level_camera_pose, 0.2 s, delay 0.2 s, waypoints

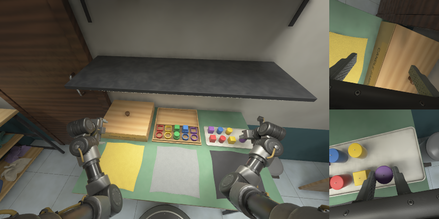R 491 661 404, 3 91 41, 100 0 -8, 35. L -355 612 409, 0 88 48, 0 -48 88, 110. Base. Head 0 46. Camera 1515, 0 72 70, 100 0 0
R623665351503591541600500492035 L411653352500588548500452588110 B500500500 E500500

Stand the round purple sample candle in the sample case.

R607656352503591541600500492030
